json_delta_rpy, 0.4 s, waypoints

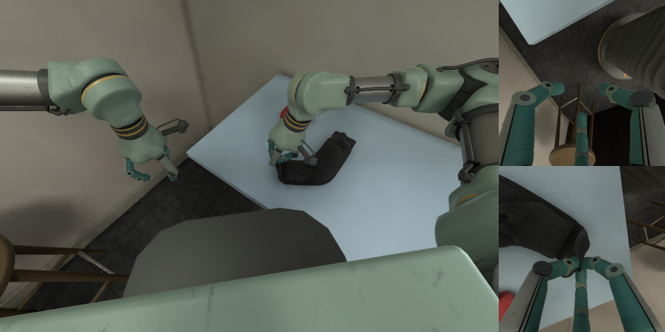R 425 -135 884, 3 20 -98, 15 97 20, 3, tips 0 -11 145, 7 4 146, -8 3 145. L 400 176 931, 0 1 -100, -63 -78 0, 60, tips 0 38 147, 33 -19 147, -33 -19 147. Base. Head -8 56. Camera 96 -10 1363, 55 -8 -83, -14 -99 0

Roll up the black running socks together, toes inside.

{"right": {"position": {"x": -9.0, "y": -54.9, "z": 7.0}, "rotation": {"roll": 13.1, "pitch": -1.7, "yaw": -0.2}, "grip": 0.03, "thumb": {"thumb_x": 0.0, "thumb_y": 13.6, "thumb_z": -7.1}, "index": {"index_x": -20.7, "index_y": -12.4, "index_z": -15.0}, "middle": {"middle_x": 18.5, "middle_y": -9.1, "middle_z": -12.9}}, "left": {"position": {"x": 0.6, "y": 0.8, "z": -0.1}, "rotation": {"roll": -0.2, "pitch": -0.1, "yaw": -0.5}, "thumb": {"thumb_x": 0.0, "thumb_y": -0.2, "thumb_z": 0.0}, "index": {"index_x": 0.2, "index_y": -0.2, "index_z": -0.1}, "middle": {"middle_x": -0.1, "middle_y": -0.1, "middle_z": -0.1}}, "base": {"forward": -0.1, "left": -0.1, "turn_left": 0.0}, "head": {"pan": -0.1, "tilt": 0.0}}
